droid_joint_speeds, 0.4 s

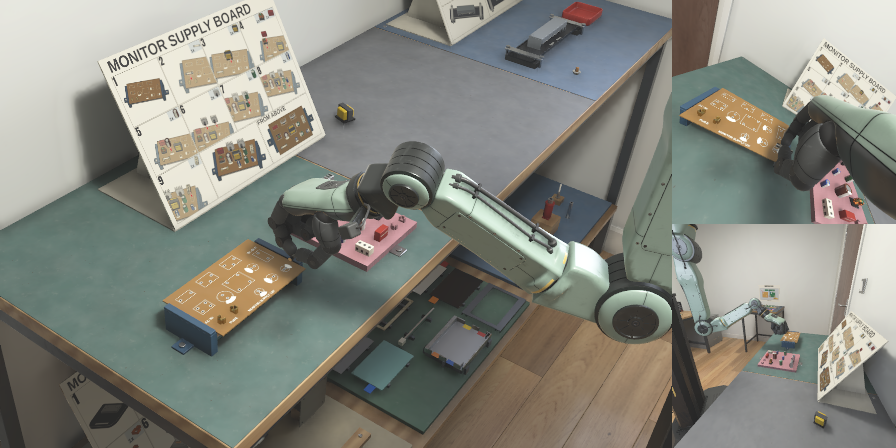R joints 8 -4 124 -17 -76 27, 555 -114 75, 19 -4 -98, 79 -59 18, 0, tips 22 46 128, 25 65 131, 8 54 78, -14 50 70. Torso joints 634. Camera 479 887 876, 2 -81 -59, -100 -6 6

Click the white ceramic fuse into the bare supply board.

[-0.43, 0.37, -0.37, -0.18, -0.22, 0.35, 1.00, 0.000, 0.000, 0.000, 0.000, 0.000, 0.000, 0.000, 0.000, 0.000, 0.000, 0.000, 0.000, 0.000]
